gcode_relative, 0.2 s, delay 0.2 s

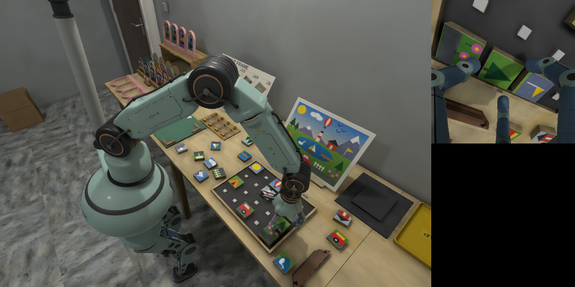R 348 -411 48, 1 -1 -100, 99 11 1, 66, tips 0 -41 147, 35 20 147, -35 21 147. Base. Camera -41 -633 805, 37 63 -69, 85 -53 -4

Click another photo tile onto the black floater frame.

G91 G1 X-10.6 Y-13.1 Z7.8 A0.3 B0.2 C-11.6 S66.2
